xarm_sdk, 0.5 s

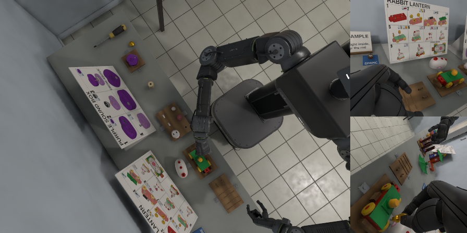R 493 -56 891, 37 -2 -93, 6 100 0, 0, tips 12 37 104, 15 43 105, 5 38 53, -8 36 47, -18 35 42. L 435 286 927, -24 -72 -65, -97 14 20, 21, tips 13 -16 105, 13 -63 106, 5 -36 62, -9 -34 55, -18 -33 50. Base. Camera 559 -168 2058, -5 -7 -100, -82 57 1
right.set_servo_cartesian([493.4, -56.1, 891.2, 180.0, 22.0, 176.5])
right.set_gripper_position(0)
right.move_thumb(11.7, 36.7, 103.7)
right.move_index(15.2, 42.8, 105.4)
right.move_middle(5.4, 37.6, 52.6)
right.move_ring(-8.4, 36.0, 46.8)
right.move_little(-18.3, 35.4, 42.5)
left.set_servo_cartesian([435.1, 285.5, 927.1, 162.7, -46.8, -85.3])
left.set_gripper_position(222)
left.move_thumb(12.8, -15.7, 104.7)
left.move_index(12.6, -62.7, 105.5)
left.move_middle(5.3, -36.2, 61.9)
left.move_ring(-8.8, -34.2, 55.3)
left.move_little(-17.8, -32.9, 49.7)
base.move(0.0, 0.0, 0.0)

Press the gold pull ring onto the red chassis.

right.set_servo_cartesian([511.2, 57.0, 850.6, 180.0, 22.6, 173.4])
right.move_thumb(13.5, 44.3, 101.0)
right.move_index(16.0, 33.8, 101.9)
right.move_middle(5.4, 37.1, 53.0)
right.move_ring(-8.6, 35.6, 47.1)
right.move_little(-17.7, 34.6, 43.0)
left.set_servo_cartesian([435.1, 285.7, 927.1, 162.7, -46.8, -85.3])
left.move_thumb(12.9, -15.5, 104.7)
left.move_index(12.6, -62.1, 105.5)
left.move_middle(5.3, -36.2, 61.8)
left.move_little(-17.4, -33.0, 49.6)
base.move(0.0, 0.2, 0.0)
